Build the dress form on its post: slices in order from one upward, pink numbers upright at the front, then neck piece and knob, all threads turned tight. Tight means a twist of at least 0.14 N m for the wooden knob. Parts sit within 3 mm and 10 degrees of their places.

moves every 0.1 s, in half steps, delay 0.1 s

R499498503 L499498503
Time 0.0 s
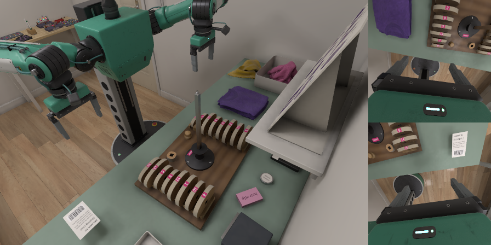C543 R415608372500600500439499421110e328555405 L516607459501600501439501421110e538565548

R499492503 L499494503
R499482503e505482497 L499482503e499486498
R500466504e504464498 L500466504e501468497
R500452504e504452498 L500452504e501456497
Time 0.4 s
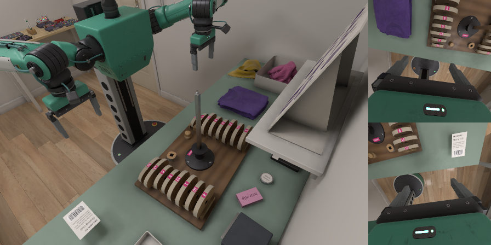C543 R415606372500600500439500421110e328554405 L516605459501600501439501421110e538564548

R498442505e504448500 L498444505e498454496
R499444503e506450499 L499446503e498454496
R499448503e506452499 L499448503e498454496
R499456503e505454497 L499456503e498458496
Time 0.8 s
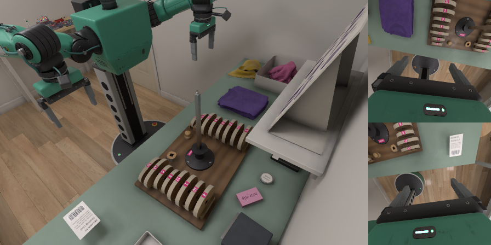C543 R415595372500600500439500421110e328544406 L516594459501600501439501421110e538554548

R499456503e504454498 L499456503e500460496
R500456504e505454497 L500456504e501460497
R500458504e505456497 L500458504e501460497
R500468504e505462496 L500470504e501466497
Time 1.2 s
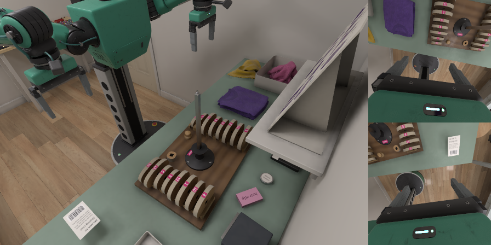C543 R415586372500600500439500421110e328534406 L516584459501600501439501421110e538544548

R499484503e505478496 Le501482497
L499496503
hold
hold
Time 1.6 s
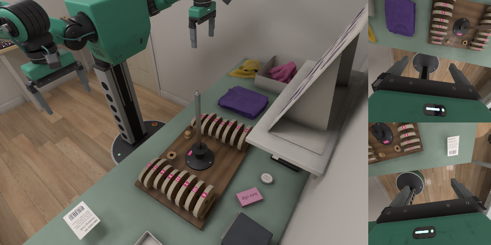C543 R415583372500600500439500421110e328529405 L516582459501600501439501421110e538539548

hold
hold
B502494501
B506484502
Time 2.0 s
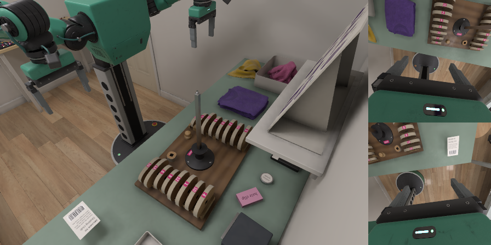C543 R415583372500600500439500421110e328529405 L516582459501600501439501421110e538539548

B511471503
B515459504
B518449505
B520444505
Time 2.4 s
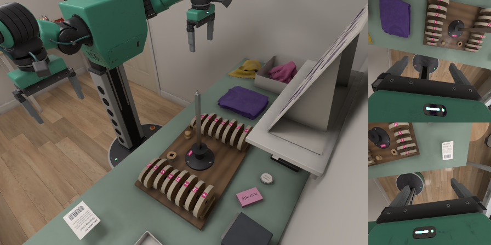C543 R413583355499600500440499420110e325529387 L512582444500600501440501420110e533539533

B522441505
B523440506
B521443506
B519449505
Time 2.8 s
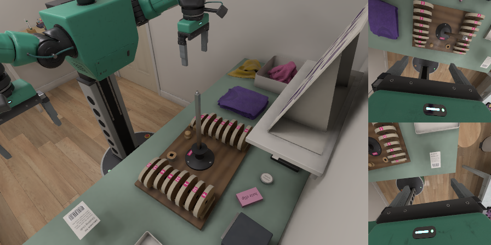C543 R408583333500600500441500419110e321530367 L507582422501600501441501419110e527539515

B516457504
B512467503
B507480502
B503492501
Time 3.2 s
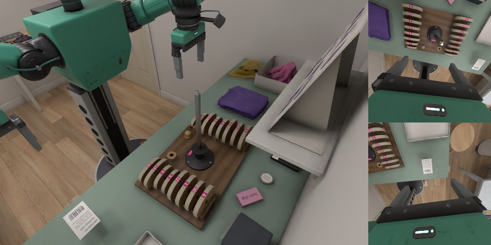C543 R405583315500600500442500419110e317529347 L503582406501600501442501418110e522539498

hold
hold
hold
hold
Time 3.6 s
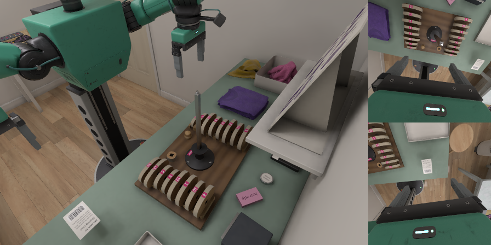C543 R406582316500600499442499418110e317529345 L503582407500600500442501418110e521539497

hold
hold
hold
R501496506
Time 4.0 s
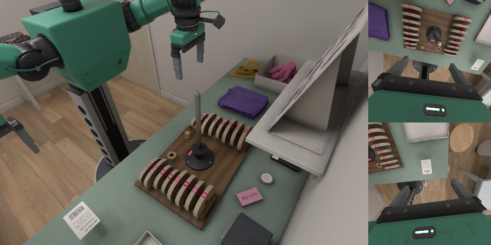C543 R405583314500600500442500418110e317530345 L503582405501600501442501418110e521539496

R497498503
R494502501
R488504497502500499500
R482508495503500497500
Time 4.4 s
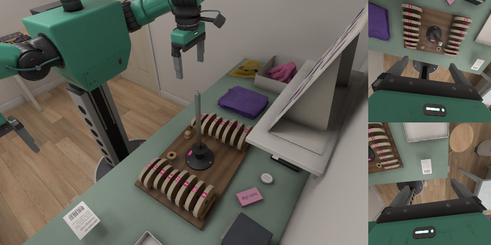C543 R405583315500600500442500418110e316530345 L503582406501600501442501418110e521539496

R477514493503500497500e483524497
R474520492505498496500e481526498
R472526491505496496500e479536497
R469534490506496495500e475548494
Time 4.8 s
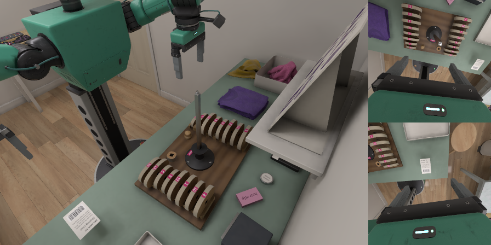C543 R400587312503600503443504418110e312535344 L503582406501600501442501418110e521539496

R470542492508494494500e474558492
R473550495510492493500e478564490
R483558501510488493500e482572489 L499500503
R492562506509486491500e488578488
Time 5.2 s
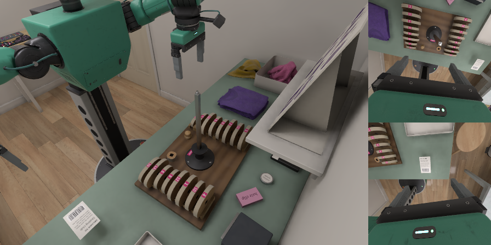C543 R394598310507599510448513416110e306548343 L503582406501600501442501418110e521539496

R503566512511482491500e499588483
R515570517511478491500e507592481
R529572524511474491500e520598477
R544570528510472489500e534606473
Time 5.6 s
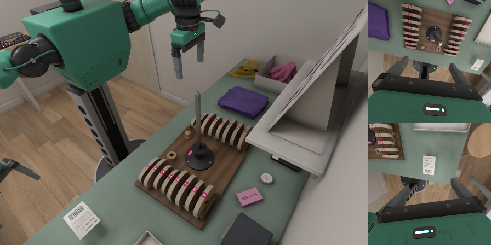C543 R396613312512597520462523411110e305565340 L503582406501600501442501418110e521539496

R561568531508470488500e547602472
R577562533505466487500e562594472
R591556540505462487500e576584469
R600548544503462488500e588570471
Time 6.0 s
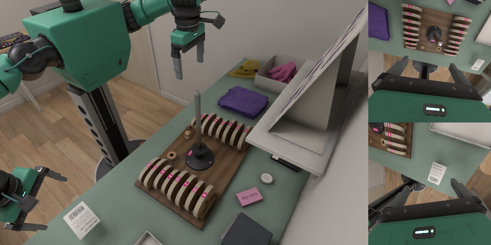C543 R410627318515595529486531406110e313585335 L503582406501600501442501418110e521540496

R604540549499460489500e595556472
R606528553496458491500e606544473
R607518556493456490500e608530477
R604510558490456492500e605516480
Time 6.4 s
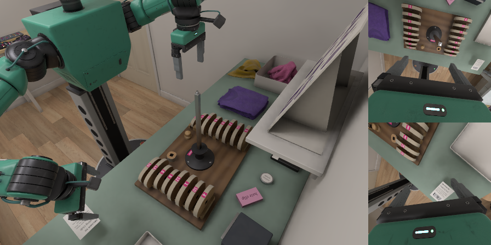C543 R432635328512594533517530406110e333597329 L503582406501600501442501418110e521539496

R600502560488458492500e609504483
R595496558486458493500e609494487
R587490555483458497500e601482491
R579486552481460498500e601474495
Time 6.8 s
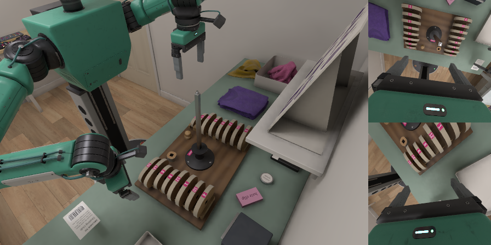C543 R454636339506596527547521414110e355598326 L503582406501600501442501418110e521539496

R572484546481464498500e592470499
R564482543481468498500e585466503
R554482537481470498500e575466505
R544482533482474499500e567464507
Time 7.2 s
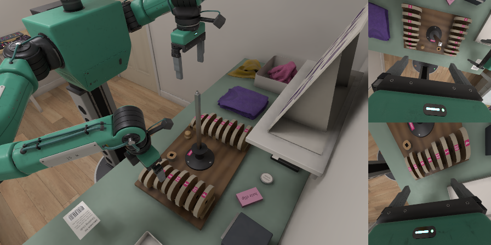C543 R469633349502599514568509427110e375591325 L503582406501600501442501418110e521539496

R539482526485478500500e559466508
R530484522487482500500e548472509
R524486518488484499500e536476507
R517490512491488500500e528486507
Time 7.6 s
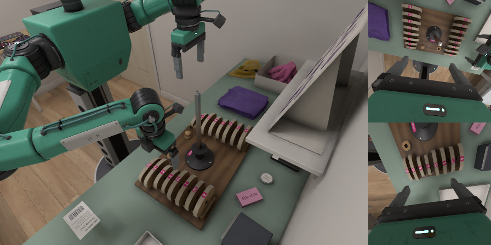C543 R476630353500600504579502439110e386584327 L503582406501600501442501418110e521539496

R510492508494494501500e522488505
Re515496504
hold
hold
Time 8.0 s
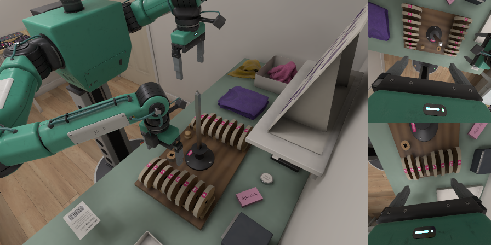C543 R478629355500600500581500442110e390581328 L503582406500600501442501418110e521540496

hold
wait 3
R497496503
hold
hold
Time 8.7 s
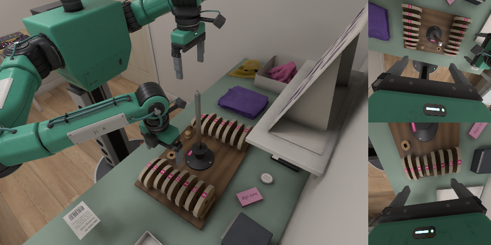C543 R478629355500600500581500442110e390581328 L503582406501600501442501418110e521539496

R499498503500498500500
hold
R500498504500500500489 L495498504499500503497
R507506501 L484498512498498510500
R517516499500500500464 L466498522496494520488
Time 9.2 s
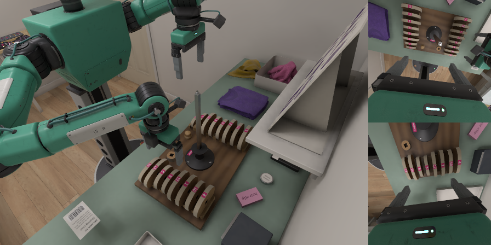C543 R478629355500600500582500442102e390581328 L502582406500600501442500418110e521539496

R533534496 L440498537490490535500
R548548493500500500460 L417496549486486551490
R556558492499500498468 L411488556484480560500e533556577
R554562493499500498480 L413478555485476564490
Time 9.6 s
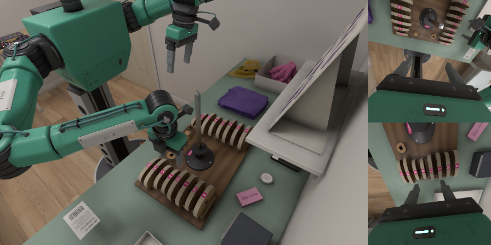C543 R485636353500600501582501442045e395585330 L491582412477597493450482415088e526546505

R540558495 L419466548488474565500
R522552496 L427456542488472565490
R507540497 L445448534489468562500
R502530499 L458444528491466561489e507554576
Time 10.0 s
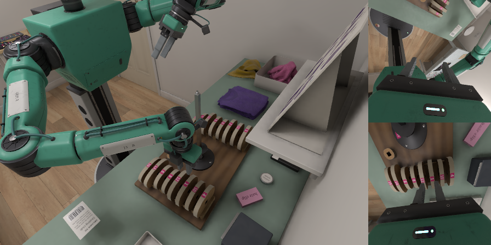C543 R494648352500600500582500443025e402590333 L474576422440576476481457412068e531558522

R499514503 L474440521493464561500e501546574
L491440515493462556489
R498498501 L510442507493460556500
L525444502492458554489
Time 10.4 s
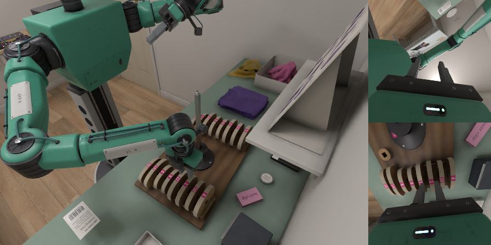C543 R494653352500600500582500443025e402592334 L469564426423544453524452415046e531568538

L542448496493456552500
L557452494495456551491
L569460492495454551500
L584468490496452548500e483514554
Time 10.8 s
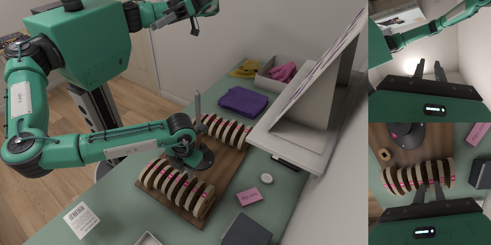C543 R494652352500600500582500443025e402592334 L477553426431512428565466432026e528575552

L597476491497450546500
L604486492497450546500
L612498495499450545500
L619508496500448544497
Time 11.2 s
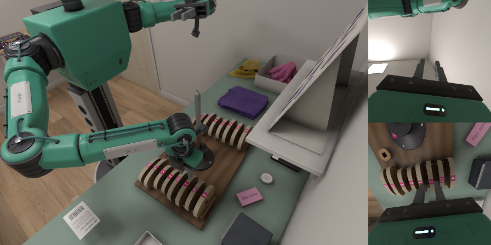C543 R494652352500600500582500443025e402592334 L497548424461490409592492461026e524577564

L618516498501450541497
L615526502503452540500
L614536503505452540500
L613544505505452540500
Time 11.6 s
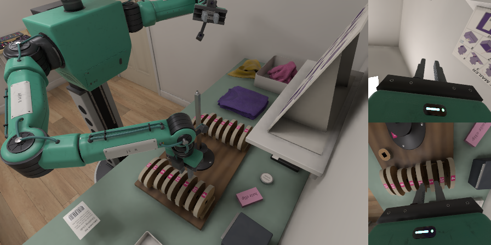C543 R494652352500600500582500443025e402592334 L523552423500485401597523496023e522572570

L607556508505454540500
L601564509508456541500
L595572509510456541500
L586578509511456543500
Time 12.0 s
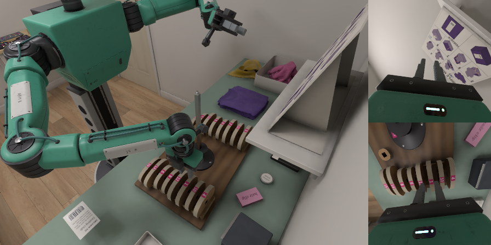C543 R494652352500600500582500443025e403592334 L546563425536494407582551528023e522566569

L578588511512458545500
L570596509511458548500
L557602509512458550500
L543606507514458551500
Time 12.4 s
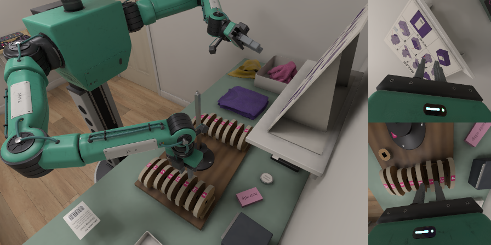C543 R494652352500600500582500443025e403592334 L564582427561517422548570553023e524564562

L527608505515460552500
L513612505516462554500
L497608503517464556500
L485602500517464556500e515500427
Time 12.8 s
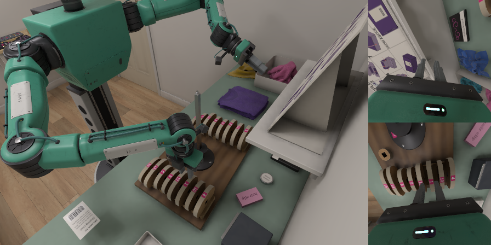C543 R494652351500600500582500443025e402592334 L572605428567549445502573568023e528564550

L471598498517464556500e513504423
L457592498519466555500e511506422
L443584495521468556500e509516423
L435572493522468558500e506522422
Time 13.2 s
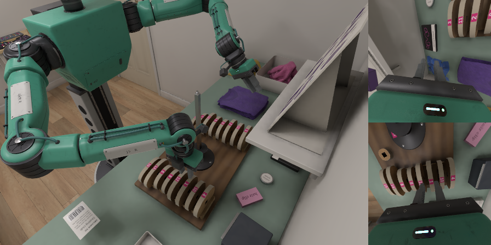C543 R494652351500600500582500443025e402592334 L567627428552580469456556571023e531565536

L424562489522470558500e503526421
L421554486521472556500e500526423
L428554487519478546500
L442554489517482536500
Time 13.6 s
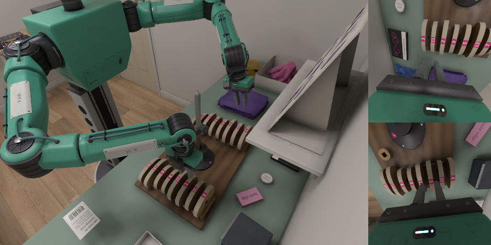C543 R494652351500600500582500443025e402592334 L553641425518598491425519564023e532569521

L466546494510490522500
L484536499502496510500
L495518503
L497504503
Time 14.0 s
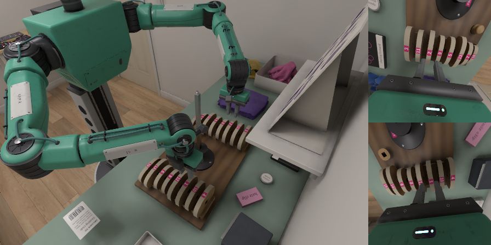C543 R494652351500600500582500443025e402592334 L545652423500600500418500558023e531576514

hold
hold
hold
hold
hold
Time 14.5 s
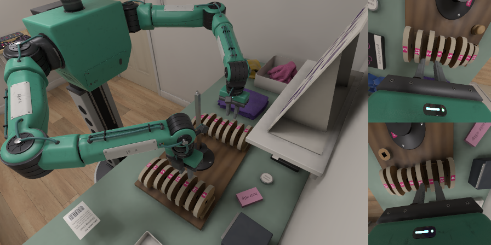C543 R494652351500600500582500443025e402592334 L545652423500600500418500558023e531577514

L496496502
hold
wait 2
R497508493498500501500
R494518487498502501500
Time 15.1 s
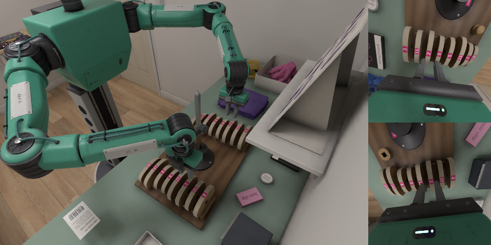C543 R494653351500600500582500443025e402593334 L544652424500600500418500558023e531576514

R494536487498502501500e504512505
R495548494e505516506
R497556499e509522509
R498554501
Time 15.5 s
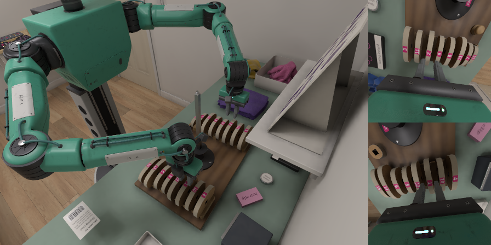C543 R493661349499600499581500442025e402594334 L545652423500600500418500558023e531576514

R498544501
R498530501
R498516501
hold
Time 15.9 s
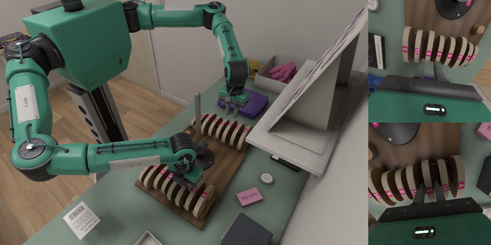C543 R493670349499600499581500442025e403599336 L545652423500600500418500558023e531576514

hold
R498496501500500500483
hold
hold
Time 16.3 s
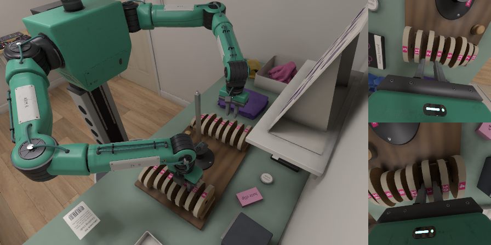C543 R493670349499600499581500442015e403599336 L545652424500600500418500558023e531576514

hold
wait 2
R499480503
R499458503
R498428501
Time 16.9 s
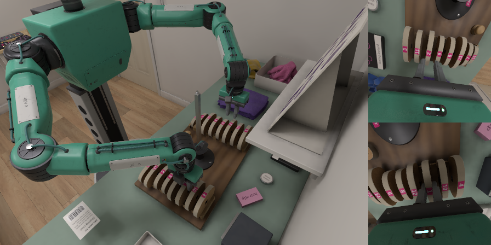C543 R494668349500600499581500442015e403599336 L545652423500600500418500558023e531576514

R496404502
R497388503495500494500e491450486
R495388509489500485500e484448483
R492406512484500479500e472458482
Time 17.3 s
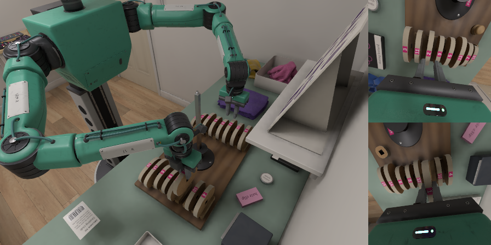C543 R493648349503600496581495442015e401591333 L545652423500600500418500558023e531576514

R491424515480500472500
R491436515479500468500
R491442515479500468500
R492442517477498469500
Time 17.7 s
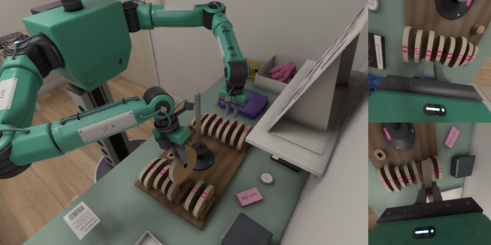C543 R492632352524595482578470444015e393583329 L544652424500600500418500558023e531576514

R492442517477498469500
R492440517477500469500
R490442518479500468500
R490440518477500469500
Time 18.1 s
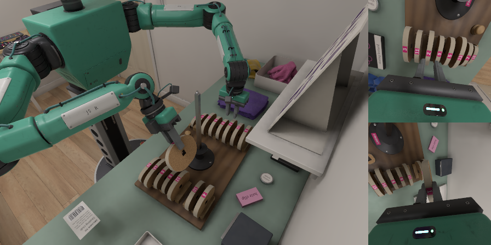C543 R491620355545583467568444452015e387580327 L544652423500600500418500558023e531576514

R490440518477500469500e484488494
R490438518476500467500e490488498
R489438518476500467500e493492499
R490440520479500468500
